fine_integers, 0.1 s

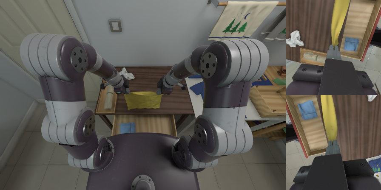R 404 -101 1050, 16 26 -95, 99 -1 17, 2. L 407 99 1048, 17 -26 -95, -98 0 -18, 2. Base. Head 0 57. Camera 12 0 1631, 54 0 -84, 0 -100 0
40353,-10118,105011,-21348,-21697,-4627,224,40713,9866,104806,21246,-21807,4731,240,0,0,0,16,10008

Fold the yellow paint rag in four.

40353,-10121,105014,-21342,-21715,-4637,0,40723,9871,104803,21258,-21803,4740,288,-15,2,1,26,10008
